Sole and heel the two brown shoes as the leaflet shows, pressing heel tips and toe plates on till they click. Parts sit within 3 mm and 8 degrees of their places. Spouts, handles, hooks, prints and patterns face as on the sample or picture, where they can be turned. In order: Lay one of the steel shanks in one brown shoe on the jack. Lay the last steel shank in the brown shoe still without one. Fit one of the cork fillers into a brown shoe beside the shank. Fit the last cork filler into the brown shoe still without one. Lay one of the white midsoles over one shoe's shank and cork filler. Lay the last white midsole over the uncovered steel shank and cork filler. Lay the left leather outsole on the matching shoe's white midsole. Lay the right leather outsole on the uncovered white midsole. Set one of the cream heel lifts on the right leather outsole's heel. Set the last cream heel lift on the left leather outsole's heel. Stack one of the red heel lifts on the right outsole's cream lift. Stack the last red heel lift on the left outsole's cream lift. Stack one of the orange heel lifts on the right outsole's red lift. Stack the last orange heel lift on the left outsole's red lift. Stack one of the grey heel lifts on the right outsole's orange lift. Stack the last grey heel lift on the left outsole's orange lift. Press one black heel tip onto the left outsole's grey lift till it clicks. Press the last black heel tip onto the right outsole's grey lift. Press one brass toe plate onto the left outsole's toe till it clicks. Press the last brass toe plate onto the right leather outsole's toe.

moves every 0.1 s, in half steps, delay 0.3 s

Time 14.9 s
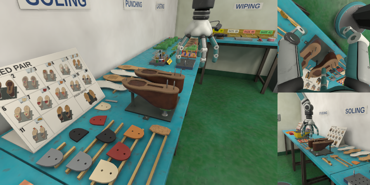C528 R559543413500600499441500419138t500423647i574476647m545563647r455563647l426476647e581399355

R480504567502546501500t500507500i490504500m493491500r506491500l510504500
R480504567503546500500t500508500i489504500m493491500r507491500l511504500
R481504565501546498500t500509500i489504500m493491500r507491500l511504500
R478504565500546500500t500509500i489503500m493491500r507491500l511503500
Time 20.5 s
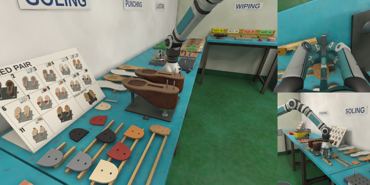C528 R546596452500600500400500504030t500477646i522493647m514519646r487519646l478493647e573470376

Rt500505500i495501500m497496500r503496500l505501500
hold
Rt500505500i495502500m497496500r503496500l505502500
Rt500505500i494502500m497496500r500500499l505502500
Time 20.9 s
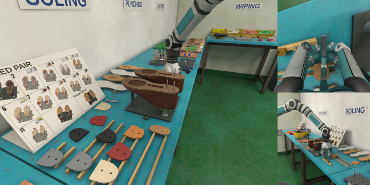C528 R546596452500600500400500504030t500477646i522493647m513519646r487519646l478493647e573470376

Rt500506500i494502499m497496500r500500499l505502500
Rt500506499i493502499m497496500l505502500
R501500496t500507499i497499499m497496500l506502500
Rt500502499m497496500l506502500
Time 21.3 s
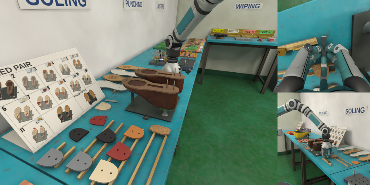C528 R546596452500600500400500504022t500481647i519495648m510514647r488517647l484495647e573470376

Rm497495500l506502499
Rm496495500l508502502
Rm495494502
Rt500504498i493499497m495494499r501498499l507503498
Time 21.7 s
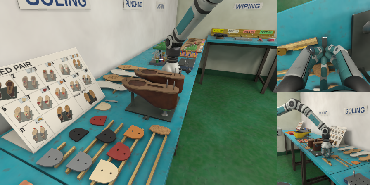C528 R546596452500600500400500504016t500485648i518498648m507510647r488517647l490497648e573470376

R502508497498500499500t500506497i489501495m495494493r504495497l507503492
R502508497t500506497i491502496r504495497l507503492
Rm495495493r503496498
hold
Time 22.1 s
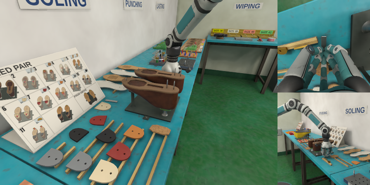C528 R545595452500600500400500504012t500486647i514495647m505505650r488516646l493497651e573470376

hold
hold
hold
hold
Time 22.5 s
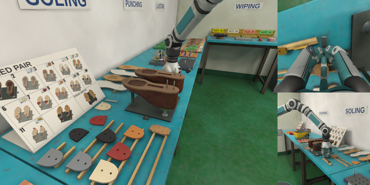C528 R546595452500600500400500504009t500488646i511496645m507508648r492512644l492497648e573470376

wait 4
Rt500502499i498501499m495494496r499501501l507502496
hold
hold
hold
Rt500504499i496502498m494493495r501499499l509503495
hold
hold
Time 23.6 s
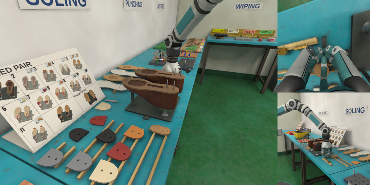C528 R546595452500600500400500504009t500488646i510496645m507508648r491512644l491498648e573470376

hold
Rt500503498
R501502496r500499500
R501500496
hold
R501498498
R501496498
R501492498
R501486498
R501484498
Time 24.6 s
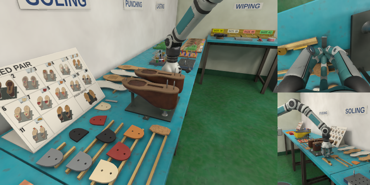C528 R546595452500600500400500504009t500489646i510497645m506509648r492512644l491498648e573470376

R501486498t500502499i498501499m495494496r499500500l508502496
hold
hold
hold
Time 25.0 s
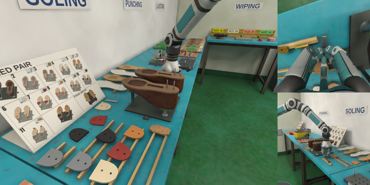C528 R546593452500600500400500504009t500489646i510497645m506509648r492512644l491498648e574469375

hold
hold
hold
hold
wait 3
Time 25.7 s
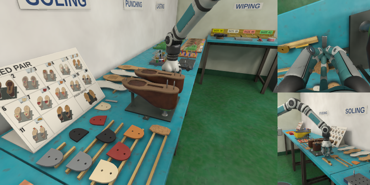C528 R546593452500600500400500504009t500488646i510497645m506509648r491512644l491498648e574468375

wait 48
R503496495
R505496493
R510498490500502500500
R514500488
R517498483500502500500
R518498481500504500500
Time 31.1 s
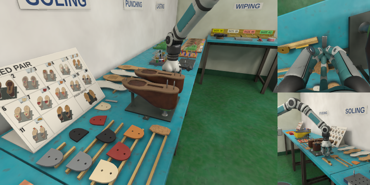C528 R546593451500600500400500504009t500488646i510497645m506509648r491512644l491498648e574468375

R520498482
R521500481501502498500
R521500481500502500500
R522500483500504500500
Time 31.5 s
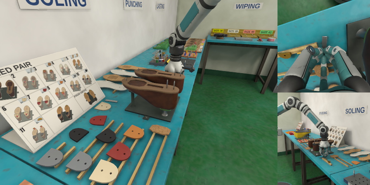C528 R549593448500600500400500506009t500488646i510497645m506509648r491512644l491498648e575465374

R523500485500504500500
R523500485
R521502488500502500500
R518504488500502500500
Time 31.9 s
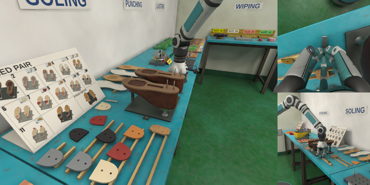C528 R554594445500600500400500509009t500488646i510497645m506509648r491512644l491498648e577462373

R513504492
R507504493500502500500
R503502495
R502500497
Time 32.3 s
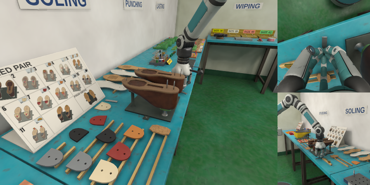C528 R558594443500600500400500510009t500488646i510497645m506509648r491512644l491498648e579460373

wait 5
Rt500502499l507502496
Rt500500499i500500499m498496497r499501501l504500497
Rt500495500i505498500m502502498r498503501l496498498
Rt500492501i509497501m506507499r497504502l490496499
Rt500492501m506508499l489496499
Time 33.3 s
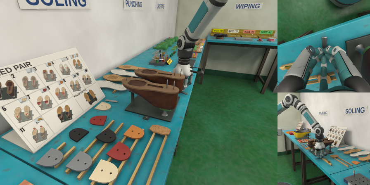C528 R559595442500600500401500511009t500488646i511497645m506509648r491512644l491498648e579460373

Rt500493501
Rt500495501
hold
hold
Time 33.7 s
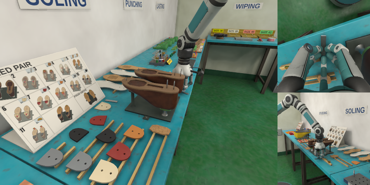C528 R559595442500600500401500511022t500481646i518494646m511515646r488516646l483495646e579460373

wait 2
R501496498
R501490498502498501500
R502482497502494501500
R505474496500488500500t500501500
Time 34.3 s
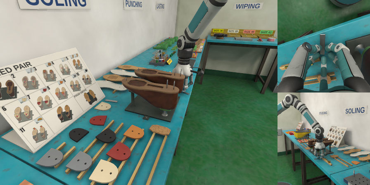C528 R559595442501600500401501511026t500478647i520494646m512517646r488516646l480494646e579460373

R507472497500474500500
R508476496500460500500
R511480495500448500500
R511484495500440500500
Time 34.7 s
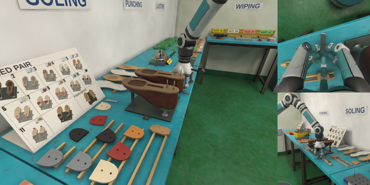C528 R559592442500600500400500506027t500478647i520494646m512517646r488516646l480494646e580458372

R512488494500436500500t500501500
R512488494500436500500
R511488495502442501500
R511490495502452501500
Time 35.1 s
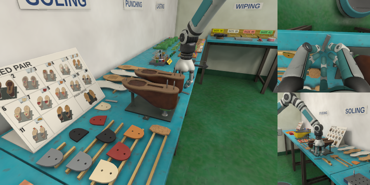C528 R561588441500600500405500470026t500478647i520494646m512517646r488516646l480494646e581455370

R508494496500468500500
R505496496500482500500
R502496497500492500500
hold
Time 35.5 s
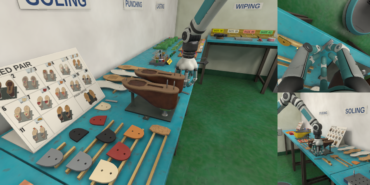C528 R563586441500600501425500433025t500479647i520494646m512517646r488516646l480494646e583453369

R501498498
hold
hold
hold
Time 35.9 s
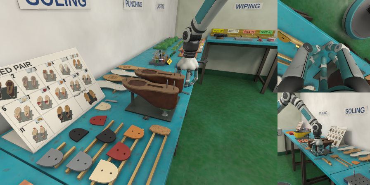C528 R564586441500600500431500427025t500479647i520494646m512517646r488516646l480494646e583453369

Rt500496501i505498502m502503501r498503501l495498502
Rt500480506i526492507m511516506r488517506l475492507
Rt500457506i561480502m525535506r474536506l440480502
Rt500444501i577475488m534547501r469542503l424475488
Rt500452494i568478476m530540495r471540495l432478476
Rt500470493m519526493r481527493
Ri518494487
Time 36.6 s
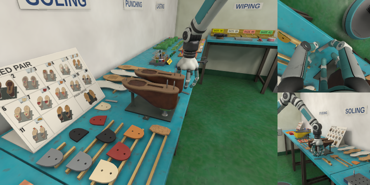C528 R564586441500600500431500427063t500459653i544486654m523531652r477531652l456486653e583453369

Ri507498494
Rr498502499
hold
Rt500509500m498497500r502497500l498499499
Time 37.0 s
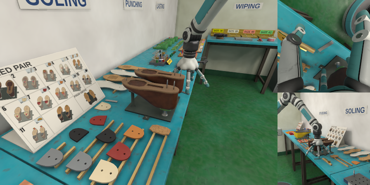C528 R564586441500600500431500427157t500412647i608465633m551570648r450569648l392465633e583453369

Rt500512500i503499497m496494500r504494500
Rt500512500m494492500r506492500
Rt500509500m494492500r506492500
R501496498t500506500m494492500r506492500
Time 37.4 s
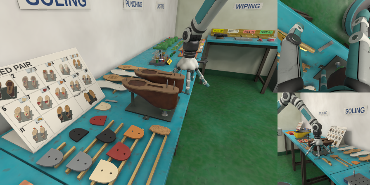C528 R564586441500600500431500427158t500412647i609465633m552572647r448572647l388464629e583453369

Rt500504500m494492500r506492500
Rt500504500m494491500r506491500
Rt500505500m494491500r506491500
Rt500506500m494491500r506491500
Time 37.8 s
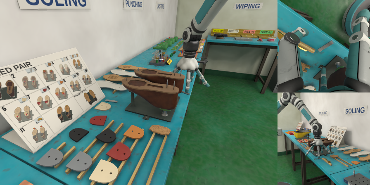C528 R564586441500600500431500427138t500425647i609465632m546563647r454563647l387463629e583453369

Rt500507500m493491500r507491500
Rt500508500m493491500r507491500
Rt500508500m493491500r507491500
Rt500508500m493491500r507491500
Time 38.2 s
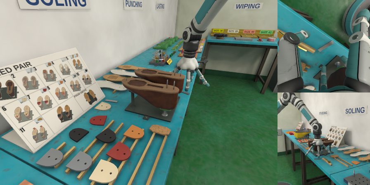C528 R564586441500600500431500427115t500431647i609465632m538551647r462551647l387463629e583453369

Rt500508500m493491500r507491500
Rt500508500m493490500r507490500
Rt500509500m493490500r507490500
Rt500510500m493490500r507490500
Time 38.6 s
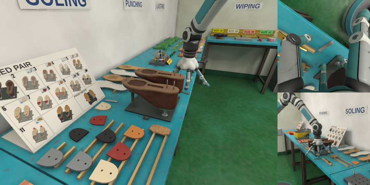C528 R564586441500600500431500427091t500441647i610465632m530541647r470541647l387463629e583453369

Rt500511499m493490499r507490499
Rt500511499m493490499r507490499
Rt500511500m493490500r507490500
Rt500511500m493491500r506491500
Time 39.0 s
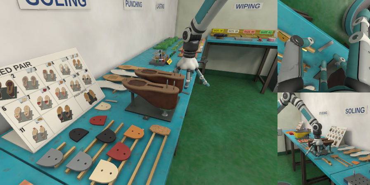C528 R564586441500600500431500427065t500452647i610465632m522530647r479530647l387463629e583453369

Rt500511500m497496500r503496500
Rt500511500m497496500r503496500
Rt500512500m499498500
Rt500502499m497496499r503496499l501500501
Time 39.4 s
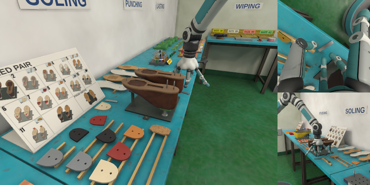C528 R564586441500600500431500427038t500466647i610464632m514519647r486519647l387463629e583453369

Rt500508495i501500499m494492495r506492495l503501503
Rt500502500i503499497m500500499r500500499l501500500
Rt500504499i503499497m499499499r501499499
Rt500507497i501500499m497496497r503496497l502501501
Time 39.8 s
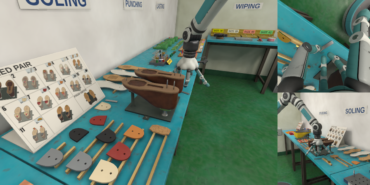C528 R564586441500600500431500427024t500478647i610464632m511515647r489515647l387463629e583453369

Rt500514492i497501502m493490493r507490493l503501503
R501498496t500510495i495502504m494492495r506492495l505502504
R501500496t500504499i495501504m497496498r503496498l505502504
R501500496t500488508i509497492m505510506r495510506l493498493
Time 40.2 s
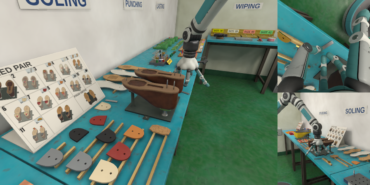C528 R564586441500600500431500427014t500483644i609465633m508511644r492511644l392464633e583453369

R499500494t500490507i512496490l492498493
R499502494t500492505i510497491l492497493
R499502494i504499496l496499496
R501502496i502499498
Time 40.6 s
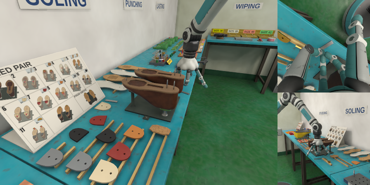C528 R564586440500600500431500427004t500490642i603467638m507507642r493506643l396466637e583453369

R501500496
R499502494
R499502494
R499502494
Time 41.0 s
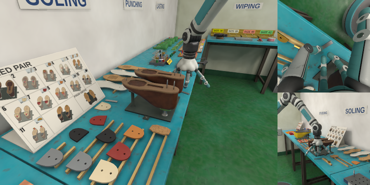C528 R563587440500600500431500427021t500482647i612464630m511515647r489515647l388464630e583453369

R501500496
R501500496
hold
hold
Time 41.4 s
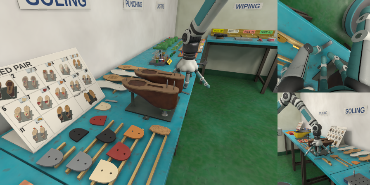C528 R563588439500600500431500427021t500482647i613463629m511515647r489515647l388464629e582453369

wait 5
R502510497
R502520497500502500500
R502530497
R503534500
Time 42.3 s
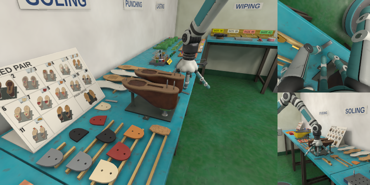C528 R563588439500600500431500427021t500482647i613463629m511515647r489515647l388464629e582453369

R502526497
R501512498
hold
hold
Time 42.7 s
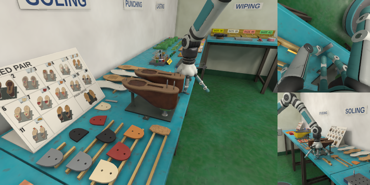C528 R563595439500600500431500428021t500482647i613463629m511515647r489515647l388464629e582457372

R502498497
R502496497t500502500m499499500r501499500
Rt500503499i499500501m498498499r502498499
R500498497t500506497i496501504m496495497r504495497l502500502
Ri494502505m497496498r503496498l504501504
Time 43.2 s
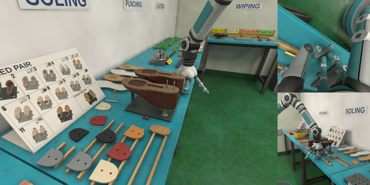C528 R563596439500600500431500428021t500482647i613463629m511515647r489515647l388464629e582458372

Rt500501501i501500499m499499501r501499501l499500500
Rt500500502m499499502r501499502
Rt500501502m499498501r501498501
Rt500498501m497496500r503496500
